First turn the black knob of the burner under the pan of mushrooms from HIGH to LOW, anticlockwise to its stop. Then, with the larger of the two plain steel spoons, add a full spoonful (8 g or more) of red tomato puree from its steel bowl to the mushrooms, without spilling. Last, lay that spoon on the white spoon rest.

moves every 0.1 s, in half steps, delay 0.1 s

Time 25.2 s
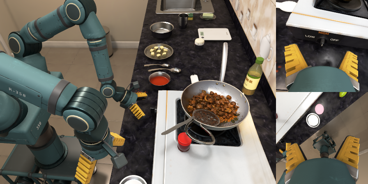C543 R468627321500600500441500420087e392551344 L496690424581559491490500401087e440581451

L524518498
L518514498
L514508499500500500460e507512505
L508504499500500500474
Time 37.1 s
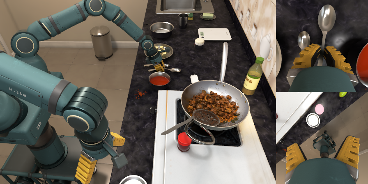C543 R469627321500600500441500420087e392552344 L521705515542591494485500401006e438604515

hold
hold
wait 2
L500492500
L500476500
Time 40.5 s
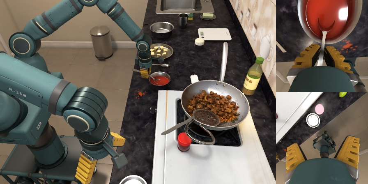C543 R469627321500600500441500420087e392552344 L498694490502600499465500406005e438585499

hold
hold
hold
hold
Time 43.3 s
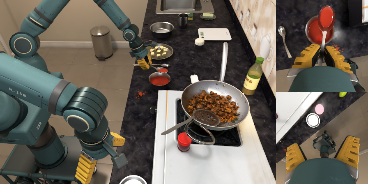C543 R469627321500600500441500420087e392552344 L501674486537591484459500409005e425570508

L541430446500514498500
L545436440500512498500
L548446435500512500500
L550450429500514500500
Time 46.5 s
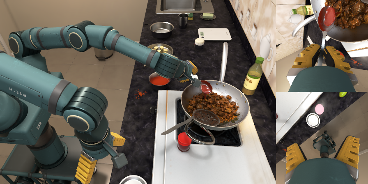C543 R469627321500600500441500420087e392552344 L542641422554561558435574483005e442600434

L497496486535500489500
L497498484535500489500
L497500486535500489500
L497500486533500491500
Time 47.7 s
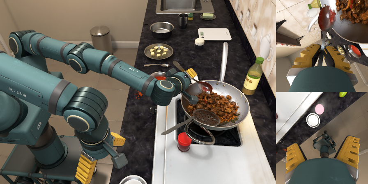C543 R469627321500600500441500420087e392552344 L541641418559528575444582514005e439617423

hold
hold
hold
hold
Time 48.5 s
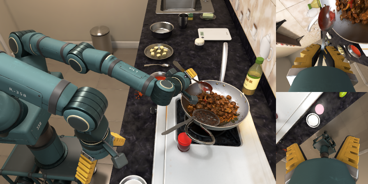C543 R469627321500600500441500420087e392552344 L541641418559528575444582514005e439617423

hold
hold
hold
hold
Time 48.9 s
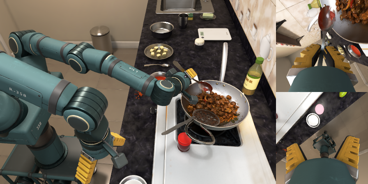C543 R469627321500600500441500420087e392552344 L541641418559528575444582514005e439617423

L501496506488500503500
L503494510478500506500
L503490512471500509500
L501494514467500511500
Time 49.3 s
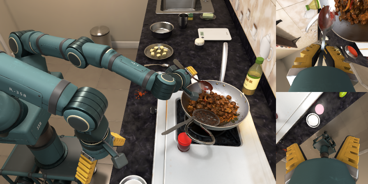C543 R469627321500600500441500420087e392552344 L541640419558538572442581505005e439612425

L501492516463500511500
L501494516463500511500e510448545
L501496514465500511500
L501498514465500511500
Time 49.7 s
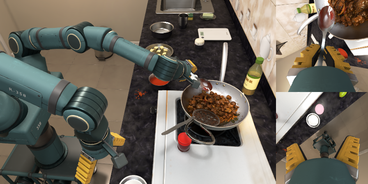C543 R469627321500600500441500420087e392552344 L541638422554560559435575484005e441600432

L499500514463500509500
L497500516463500509500
L496504524465504509500
L495508537468510507500
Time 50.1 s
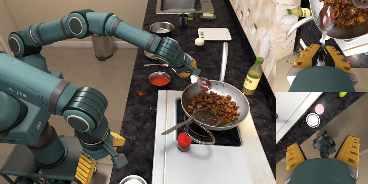C543 R469627321500600500441500420087e392552344 L541638426549577540430562465005e442592442

L499510556476520500500
L505512574483530493500
L508512584487534489500
L510514585489534489500
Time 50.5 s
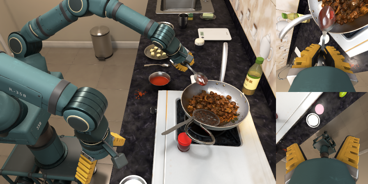C543 R469627321500600500441500420087e392552344 L541641439555581518425558468005e440580460

L514514585489532489500
L518516593489534487500
L522520592489532489500
L529528596489528491500
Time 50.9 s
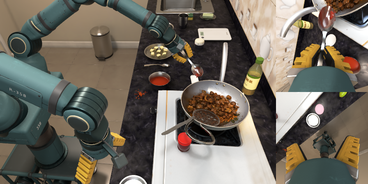C543 R469627321500600500441500420087e392552344 L544644458564577496424563482005e438576481

L536546585491522493500
L539564575493518495500
L542576564495514494500
L541580557496510496500
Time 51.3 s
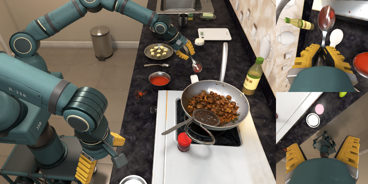C543 R469627321500600500441500420087e392552344 L552655476566573481425565490005e441591501

L538578547498506498500
L533568537498504498500
L525554528
L516538519500502498500
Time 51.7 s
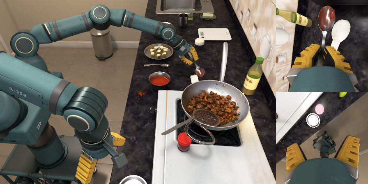C543 R469627321500600500441500420087e392552344 L560671486565572476425566492005e446615504

L509518509
hold
L500500498
hold
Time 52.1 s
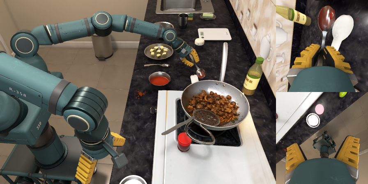C543 R469627321500600500441500420087e392552344 L562675488566571476426566493005e447622502

hold
hold
hold
hold
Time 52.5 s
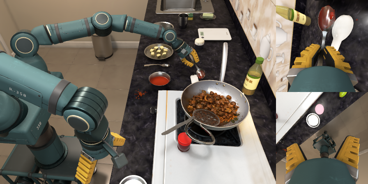C543 R469627321500600500441500420087e392552344 L562675487566571476426566493005e447622502

hold
hold
hold
L500524502
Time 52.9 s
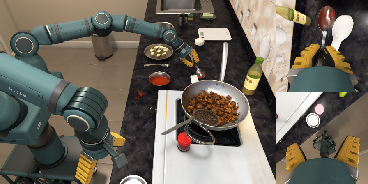C543 R469627321500600500441500420087e392552344 L562675487566571476426566493005e447622502

L498550502
L500564502
L500562502
L498556500
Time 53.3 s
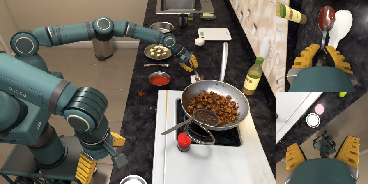C543 R469627321500600500441500420087e392552344 L562686488566571475425566493005e448628501

L500548500
L500542500
L500534500
L500524500
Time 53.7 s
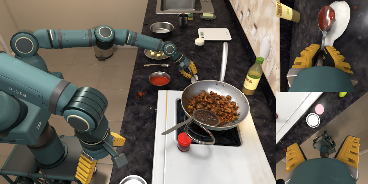C543 R469627321500600500441500420087e392552344 L562696488566571476426566493005e448637497

L500516500
L500508500
hold
hold
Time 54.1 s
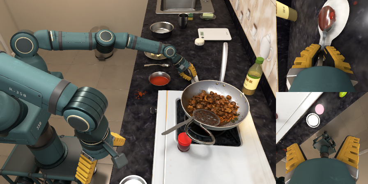C543 R469627321500600500441500420087e392552344 L562699488566571476426566493005e448641494

hold
hold
L500500500500500500511
hold
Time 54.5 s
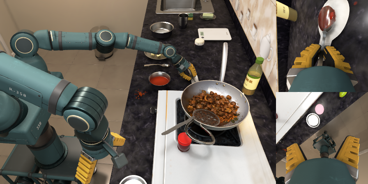C543 R469627321500600500441500420087e392552344 L562699488566571476426566493005e448641494

hold
hold
hold
hold
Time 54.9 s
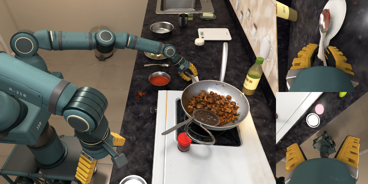C543 R469627321500600500441500420087e392552344 L562699488566571476426566493019e448641494

hold
hold
L498496500
L496492502
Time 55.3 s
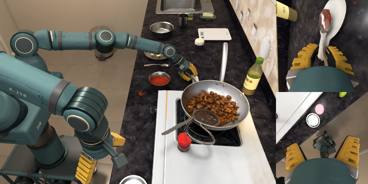C543 R469627321500600500441500420087e392552344 L561699488566571476426566493019e448641494

L488480505500500500503
L479466508
L467444513500500500520
L457426516
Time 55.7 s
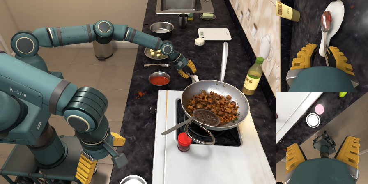C543 R469627321500600500441500420087e392552344 L558693489566571476426567493030e447633503

L453412518500502500526e464396564
L453406516e461404554
L459408516500500502529
L467416511
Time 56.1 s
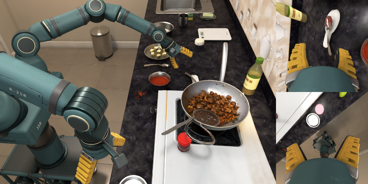C543 R469627321500600500441500420087e392552344 L548674493566571476426567493072e439610516

L474432506
L484454505
L492476505
L498492502
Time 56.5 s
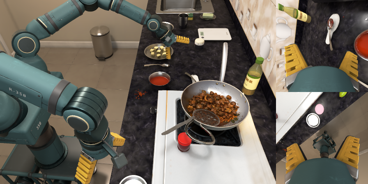C543 R469627321500600500441500420087e392552344 L543661495566571476426566493087e433597520

hold
hold
hold
hold
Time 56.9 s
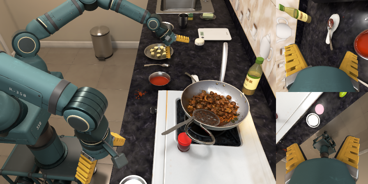C543 R469627321500600500441500420087e392552344 L543660495566571476425566493087e433596520

hold
hold
hold
hold
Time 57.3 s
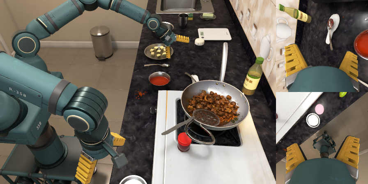C543 R469627321500600500441500420087e392552344 L543660495566571476425566493087e433596520

hold
hold
hold
hold
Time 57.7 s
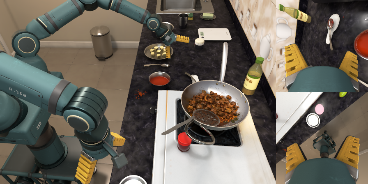C543 R469627321500600500441500420087e392552344 L543660495566571476425566493087e433596520

hold
hold
hold
hold
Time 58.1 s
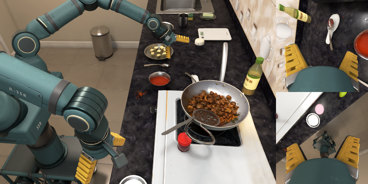C543 R469627321500600500441500420087e392552344 L543660495566571476425566493087e433596520

done
